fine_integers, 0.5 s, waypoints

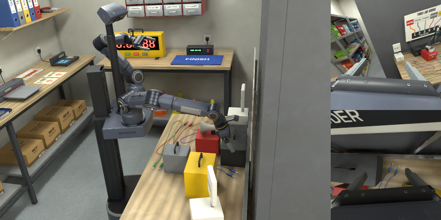R 624 -526 996, 42 6 -91, -11 -99 -12, 110. L 190 384 1317, 93 -31 -20, -36 -87 -34, 110. Base. Camera 344 -2006 1957, -3 89 -45, 100 0 -8
62446,-52577,99646,-29723,1995,-6418,11000,18972,38389,131738,-22880,7965,-19682,11000,0,0,0

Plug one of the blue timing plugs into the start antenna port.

62446,-52577,94246,-29730,2064,-6420,5758,18884,38412,131740,-22875,7960,-19698,11000,81,-38,8
